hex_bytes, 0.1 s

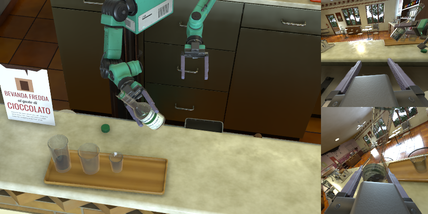R -25 1177 1091, 48 11 -87, -72 62 -32, 63. L 156 1210 1345, -3 29 -96, -100 0 3, 80. Camera 1328, 1 72 70, 100 -2 0

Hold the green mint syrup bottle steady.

71470E7BD87579073A5617827C97BE80683B80F000
